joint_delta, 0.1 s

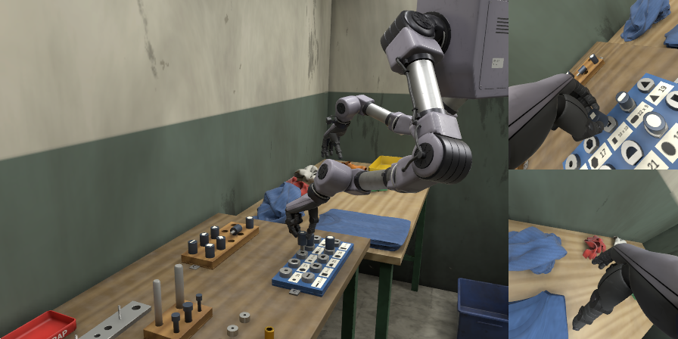R joints 31 -10 76 163 78 -167, 623 -92 207, -13 -1 -99, 97 -19 -12, 96, tips 15 -12 123, 26 105 124, 5 106 125, -16 106 122, -40 102 103. L joints -44 20 118 -9 -41 39, 241 371 95, 0 0 -100, -96 -28 0, 20, tips 15 -27 124, 22 -62 125, 5 -62 126, -12 -42 56, -28 -39 51. Torso joints 678. Base. Camera -702 1149 585, 82 -53 -24, -54 -84 0

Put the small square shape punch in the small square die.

L498503500502504504485t502480493i499509497m500512495r500500500l500500500 B500500500
